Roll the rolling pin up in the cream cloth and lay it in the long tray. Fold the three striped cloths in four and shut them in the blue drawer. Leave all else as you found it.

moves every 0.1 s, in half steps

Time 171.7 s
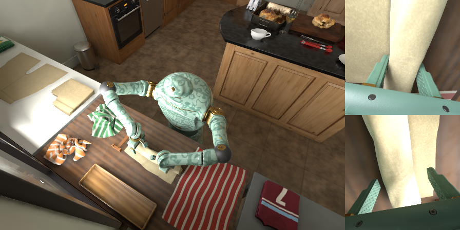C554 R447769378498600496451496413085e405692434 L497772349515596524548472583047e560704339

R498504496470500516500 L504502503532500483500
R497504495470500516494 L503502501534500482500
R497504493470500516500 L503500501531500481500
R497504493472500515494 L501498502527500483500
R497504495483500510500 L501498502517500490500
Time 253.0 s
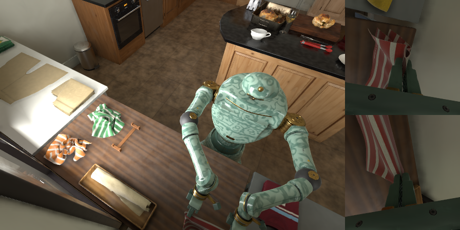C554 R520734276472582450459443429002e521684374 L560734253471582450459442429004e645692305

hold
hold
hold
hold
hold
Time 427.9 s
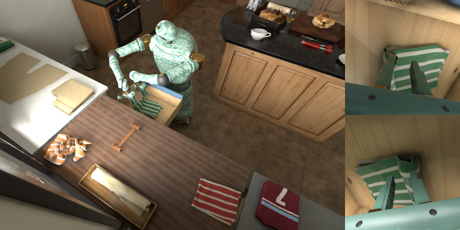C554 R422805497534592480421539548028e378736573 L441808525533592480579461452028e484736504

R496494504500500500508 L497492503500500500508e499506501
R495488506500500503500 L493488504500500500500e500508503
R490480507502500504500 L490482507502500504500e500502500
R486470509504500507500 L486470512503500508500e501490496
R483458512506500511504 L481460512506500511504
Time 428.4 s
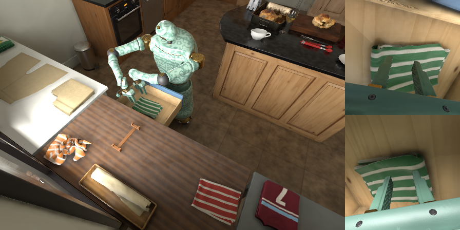C554 R419800499530594482420535549040e377733574 L438802527530594481580465452040e484736504

R482448513509500514500 L478450512508500512500
R483438512510500515500 L481438512509500517500
R492428506511500518500 L489428509511500518500
R503418500512500519500 L499420501512500519500
R515412492512500517500 L511414494511500518500e535470451
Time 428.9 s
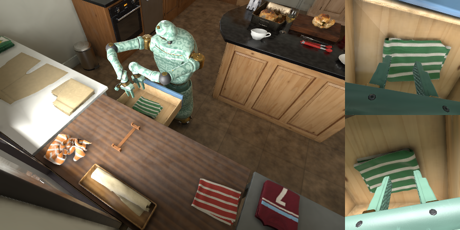C554 R417781500515598491416518551040e378719572 L435784529515598490584483449040e488728497

R526406486510500515500 L522408488509500517500
R535412483509500514500e541426456 L532412483509500514500
R539416479509500514500e548430454 L537416477509500511500
R539430479508500512500 L537434477509500511500
R533448482506500511500 L530450482506500511500
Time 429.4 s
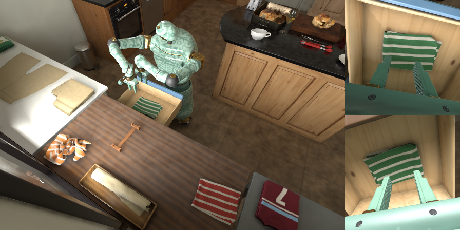C554 R426760495502600499415503552040e388702560 L443764523502600498585498448040e500720483

R521472489504498507500 L519472491503500506500
hold
R499498501
L499500501
L501498501500498500500
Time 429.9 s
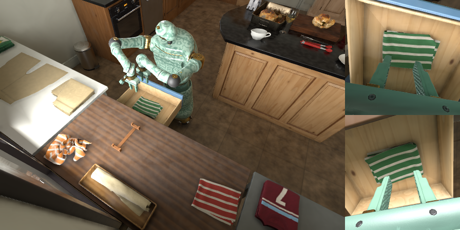C554 R427758494500600500414500552040e392699558 L445761523500600499585499448040e503719481

L507502496500490500500
R500500500 L514506491500482500497
L519512485500474500500
L523516484501468501500
L526524481501464501500
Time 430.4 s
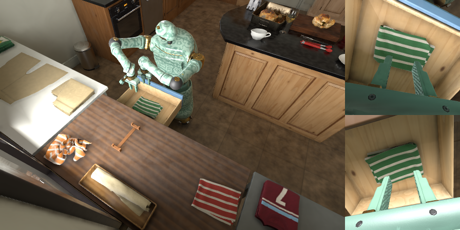C554 R427758494501600500414500551040e392699557 L448764520500600500594500465037e507722478

L526530481500464500500e522538485
L526536484500464500500
L526540484500464500497
L528544482500464500500
L526546481500466500500
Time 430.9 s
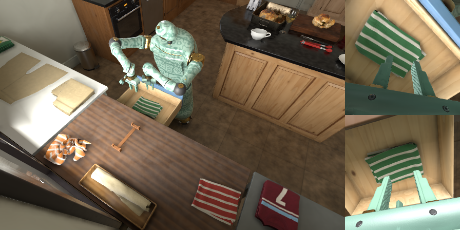C554 R427758494501600500414500551040e392699557 L455774514500600500600500498034e514732474

L526550481500466500500
L528552482500464500497
L529558483500468500500
L530564479500472500500e542538493
L533574479500474500500e546538494
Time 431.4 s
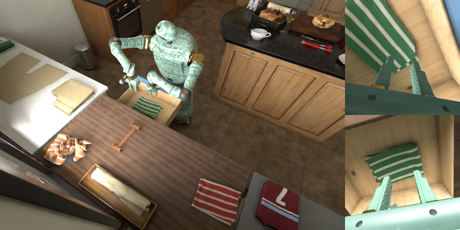C554 R427758494501600500414500551040e392699557 L462789509500600500596500528031e524744471

L530578482500476500500e542532496
L522584488500480500500e530534500
L511580494500486500500e519526504
L504562498500492500500e507520507
L503542500
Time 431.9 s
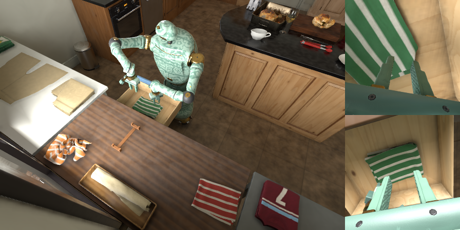C554 R427758494501600500414500552040e392699558 L467811506500600500590500543031e531751472

L501520501
hold
hold
hold
hold
L499516499
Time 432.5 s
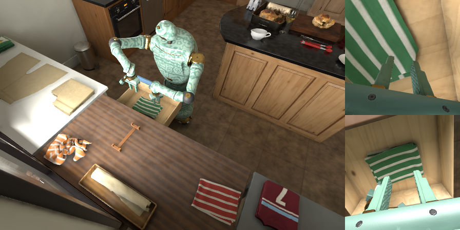C554 R427758494501600500414500551040e392699557 L467813506500600500590500543031e532753472

L499532499499502501500
L500524500
hold
hold
hold
L501502501
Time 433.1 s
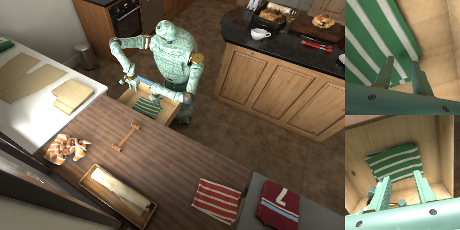C554 R427758494501600500414500551040e392699557 L467817505500600500591501542031e532755473

L500504503501500499500
L500504503
L500504500
L501504501
L501504501
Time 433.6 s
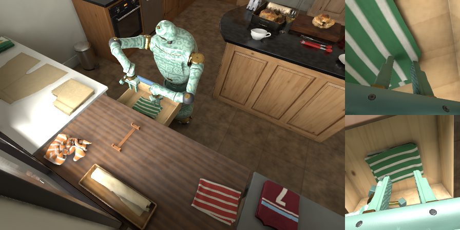C554 R427758494501600500414500551040e392699557 L467819506500600500591500542031e532756473

L501504501
L500504500
L500504500
hold
L501504501
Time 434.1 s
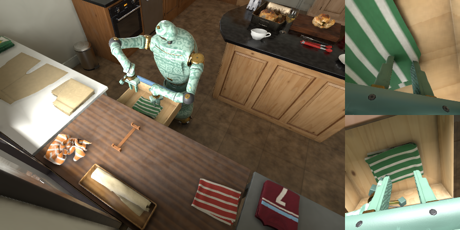C554 R427758494501600500414500551040e392699557 L467820506500600500591500542031e532756474

L500504500500500500495
L497504500
L497504500500500500490
L497502500
L496500499499500501490
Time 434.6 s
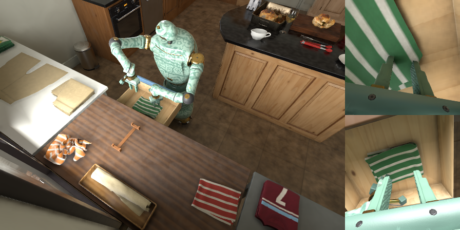C554 R427758494501600500414500551040e392699557 L466821505500600501591499542031e532757474

L494502497
L496502499500500500490
L496502499
L496504496500500500497
L497504497
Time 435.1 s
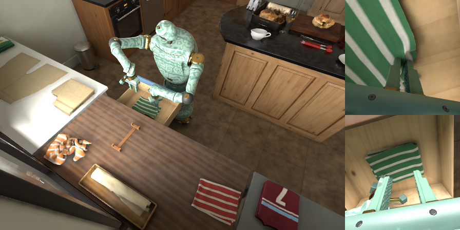C554 R427758494501600500414500551040e392699557 L465821505500600500591499542009e531757474

L497502497500498500497
L494504497
L494504497499500501495
hold
L496504499500500500500
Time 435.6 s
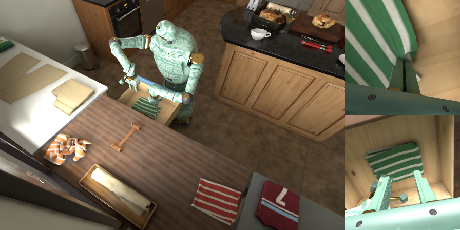C554 R427758494501600500414500551040e392699557 L464821504500600500590500543002e530757474

hold
hold
hold
hold
R492496512500510500500 L503500500501500499500
R481492523500520500500 L503496500501500496500
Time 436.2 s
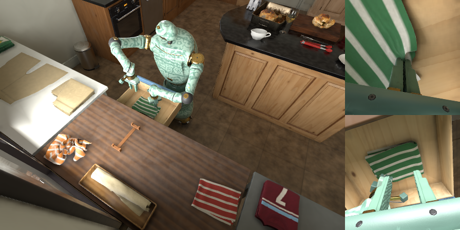C554 R426758496500600500417500556040e392699558 L464821504501600501590499543002e529756474

R470488535500528500500 L501494501503500494500
R467486541500534500500 L503490503504500493500
R466484542500536500500 L503486503503500491500
R467484541500536500500 L503486503503500491500
R472486539501536501500 L501488501505500491500
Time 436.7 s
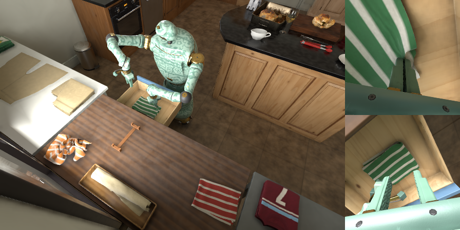C554 R417754506500600500438501579040e384698569 L464818504508600504590491542002e527754474

R474488536501536501500 L503486500505500491500
R477488536500536500500 L504486501505500488500
R480488536500536500500 L506488503507500484500
R481488535500536500500 L504488504508500483500
R483488533500536500500 L504486504508500483500
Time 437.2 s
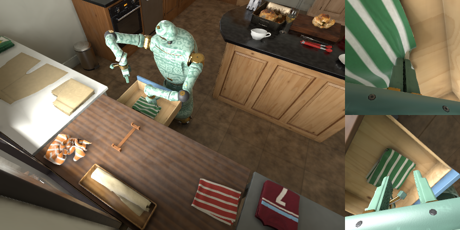C554 R411751515500600499468500595040e380698579 L465815505521597510588477542002e522751475

R483488533500536500500 L506486503509500481500
R484490532501536499500 L506486503509500481500
R486490530501538499500 L504486501509500481500
R488490530500536500500 L504488504506500481500
R491490530501536501500 L504486501506500481500
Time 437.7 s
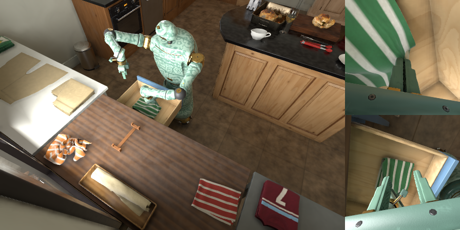C554 R407749523500600499502501600040e376698588 L466811505537591517583459539002e516747477

R494492527501534501500 L504486501508500483500
R495494520500526500500 L504490501508500486500
R498496514500518500500 L503492503505500491500
R499498507500510500500 L503496503501500496500
R501498501
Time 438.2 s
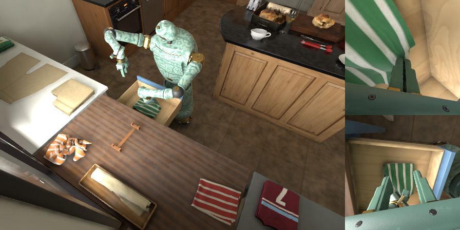C554 R406748527500600500521500598040e375699592 L467809506545587521578450537002e511745478

L500500500
hold
hold
L493494496500500503500
L483490492497500506500
L473490488495500509500
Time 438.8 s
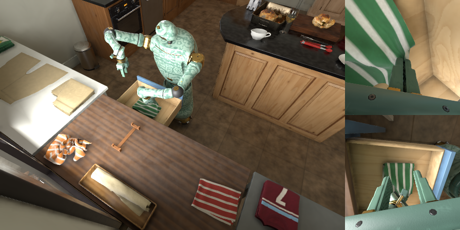C554 R407748527500600500520500598040e375699592 L465808505543588521579452537002e511744478

L467494483493500513500
L463500482495500514500
L464508483495500514500
L468520487493500513500e495518509
L473528488493500513500
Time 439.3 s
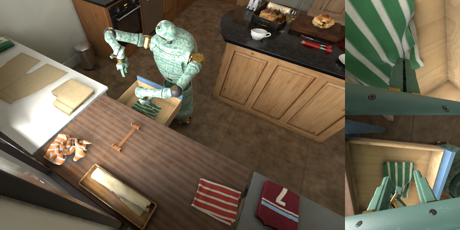C554 R406748527500600500520500598040e375699592 L455811500532594515585465540002e508744480

L476532488493500513500
L476530488492500514500
L481524494493500513500
L488516495496500510512
L493510496
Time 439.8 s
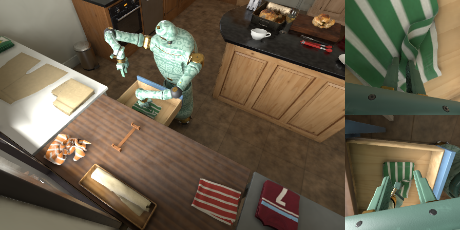C554 R407748527500600500520500598040e375699592 L450818497522597511588476541014e508749482

L493504496499500501516
L486500495497500503500
L478498491496500507506
L471496487495500512500
L470492486493500513500
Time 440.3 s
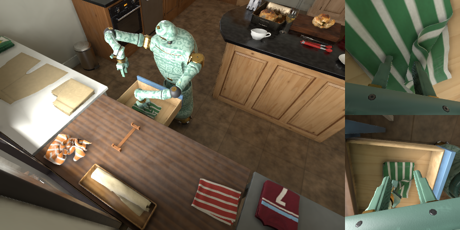C554 R406748527500600500520500598040e375699592 L445818495517598508589481542036e507749483

L473482488492500514500
L481470491493500516500
L497456497493500516500
L509446503493500516500
L516446509495500512500
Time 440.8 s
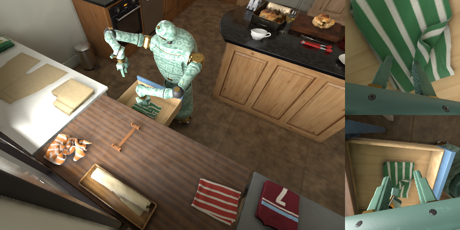C554 R407748527500600500520500598040e375699592 L442807494502600501590497543036e511745478

L519454509496500507500e526486481
L513472507
hold
L501498501500500500500
hold
hold
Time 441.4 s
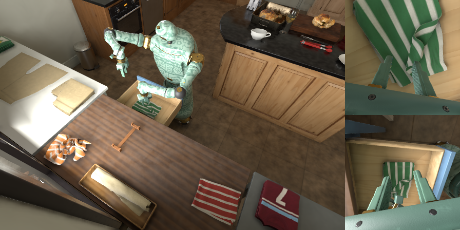C554 R406748527500600500520500598040e375699592 L444803495500600500590500543036e515743476

L501500501500492500500
L504500501500482500503
L507500504500472500500
L507498504500468500500
L507498504500466500500
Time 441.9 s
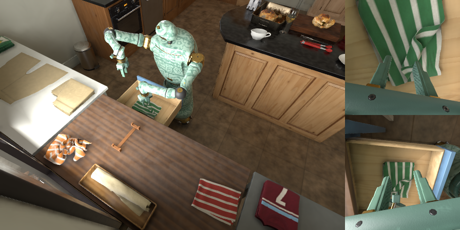C554 R407748527500600500520500598040e375699592 L446803495500600500581500558039e516745476

L510500504500464500500
L510502504500464500500
L509502505500466500504
L509500505500466500500
L507500504499464501500e507500496
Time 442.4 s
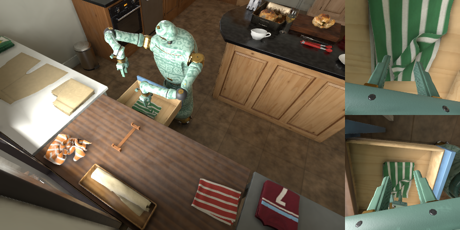C554 R406748527500600500520500598040e375699592 L448803496500600500558500581043e518747476

L507502504499464501500
L509502505500466500500
L509500505500466500500
L509502505500466500503
L507504504500466500500e506498497
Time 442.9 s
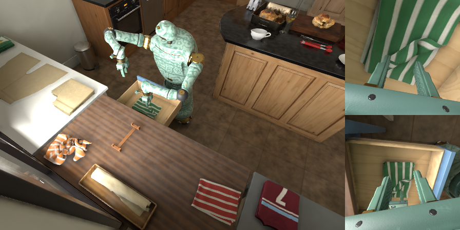C554 R407748527500600500520500598040e375699592 L450804497500600500529500596044e519749475

L507504504500466500503e504490496
L507506504500464500500e506500497
L509510505500464500500e507512501
L509514505500466500500e507510501
L506514505500466500500e506504500
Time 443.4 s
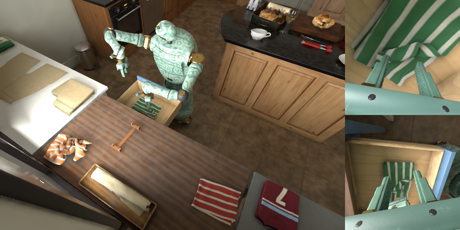C554 R406748527500600500520500598040e375699592 L452806498500600500496500600047e521750475

L507514507500466500500e506508500
L507516507500464500503e506510500
L507518507500466500500e507512501
L506518505500468500500e506508503
L504514504499474501500e504502501
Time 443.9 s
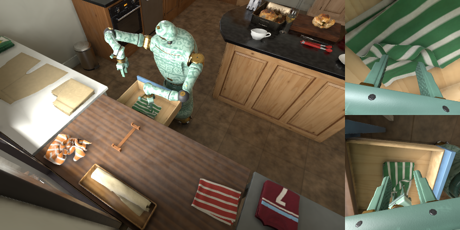C554 R407748527500600500520500598040e375699592 L453811500500600500468500595050e522752475

L504508501499482501500e503500497
L503504503e501500499
hold
L500498500500500500500
hold
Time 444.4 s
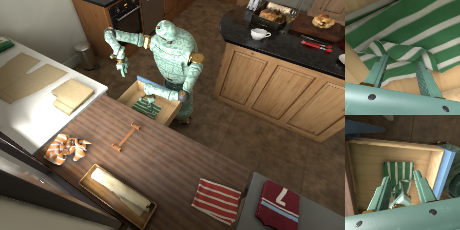C554 R407748527500600500520500598040e375699592 L454812500500600500457500590050e522752475

L501502501
L504510507
L508522512501500499500
L506528508
L502528504
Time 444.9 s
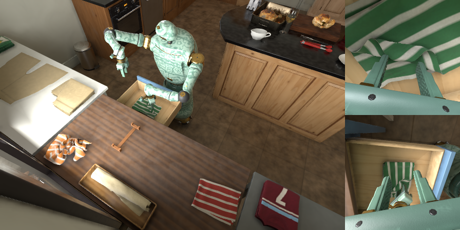C554 R407748527500600500520500598040e375699592 L455816502501600500457500590050e523754476

L501520501
L501514501
hold
L500500500500500500497
L500498500500500500490
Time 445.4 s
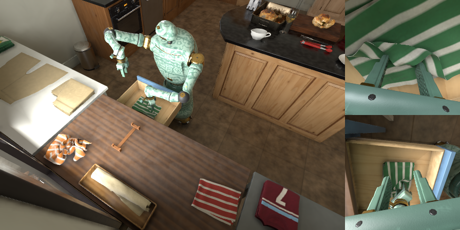C554 R407748527500600500520500598040e375699592 L455820502501600501457500590047e523756477

hold
hold
hold
hold
hold
hold
hold
L501500501
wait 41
L499498501499500501490
hold
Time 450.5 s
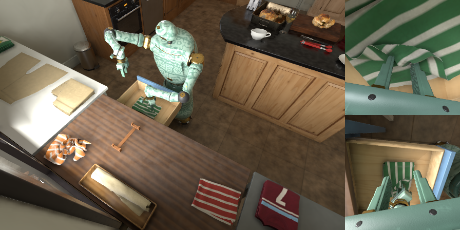C554 R407748527500600500520500598040e375699592 L455820502500600500457500590030e523756477

L501498501500500500497
hold
hold
L500500500500500500490
hold
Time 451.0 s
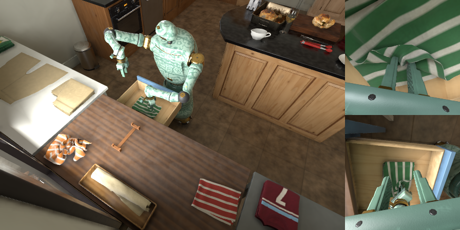C554 R407748527500600500520500598040e375699592 L455820502500600500457500590018e523756477

hold
hold
L501498501500500500491
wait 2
L500500500
L500500500500500500495
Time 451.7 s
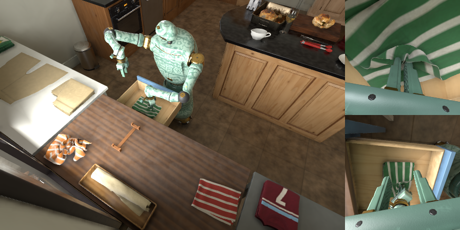C554 R407748527500600500520500598040e375699592 L455820502501600500457500590007e523756477

hold
hold
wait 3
L506490503501500499500
L511482502503500494500
L520478505504502490500
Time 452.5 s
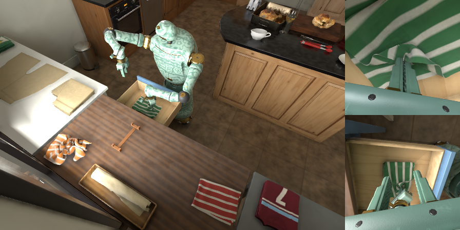C554 R407748527500600500520500598040e375699592 L456818502502600501457500590002e523755476

L527476509505502486500
L533480512508500483500
L537486513509500481500
L539492514509500481500
L539494514509500481500
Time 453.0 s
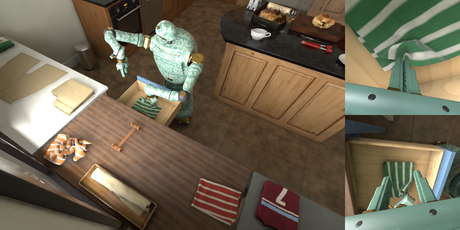C554 R407748527500600500520500598040e375699592 L465814505517598508458500591002e523751475

L539502514508500483500
L537510513507500484500
L533516512507500487500
L527520509504500490500
L520518508503500494500
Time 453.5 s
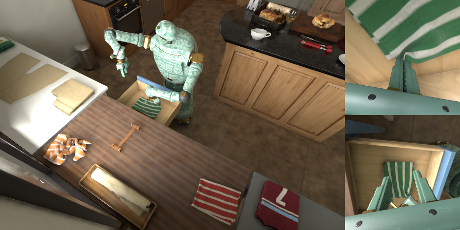C554 R407748527500600500520500598040e375699592 L473817507529595514458500591002e524753474

L513512504
L506506503
hold
hold
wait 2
L500498500500500500512
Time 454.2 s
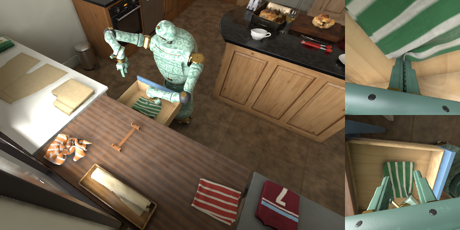C554 R407748527500600500520500598040e375699592 L475819508531594514458500591002e525754475

L500498500500500500528
hold
hold
L500498500
L500496500500500500512
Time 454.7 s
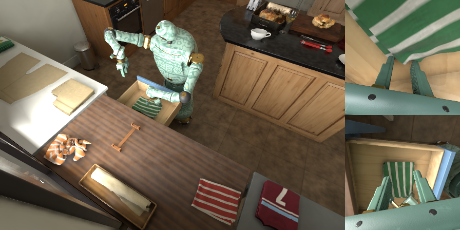C554 R407748527500600500520500598040e375699592 L475819508531594515458500591030e525754475

L501492501499500501500
L501488501497500503500
L499478499496500507500
L494464497495500512500
L488444495492500517500
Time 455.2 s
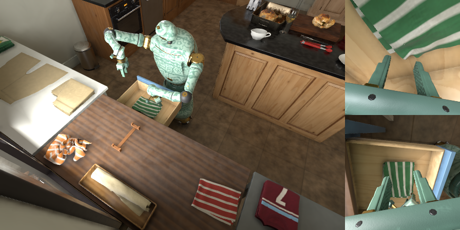C554 R407748527500600500520500598040e375699592 L474814508526596512458500591042e527751473

L486432492491498519500
L488438489492490514500
L494448486495482509500
L498446482493474507500e517484491
L499436480492470509500
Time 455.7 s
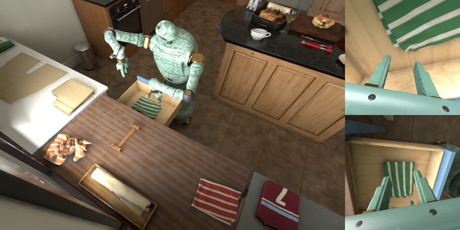C554 R406748527500600500520500598040e375699592 L472798504513599507447501585042e531744469

L501434479492468509500
L502436477492466509500
L505440477492466509500
L509442478493466507500
L511444480496464504500
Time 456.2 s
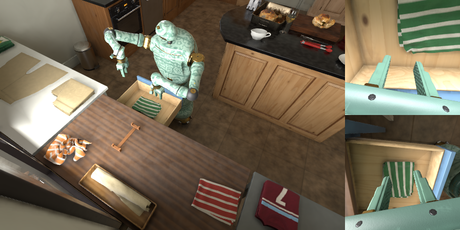C554 R407748527500600500520500598040e375699592 L473781498503600502423501564042e537737467

L513446480499464501500
L515448478497464500500
L518450478497464500500
L520450478499464501500
L522452479500464500500
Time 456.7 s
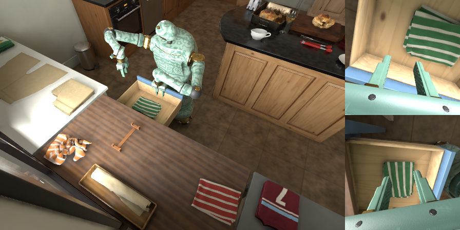C554 R406748527500600500520500598040e375699592 L477767492501600501406501535042e542730465

L523454478500464500500
L525456476499464501500
L527458476499464501500
L529460478499464501500e531472499
L523472484500472500500e524474501
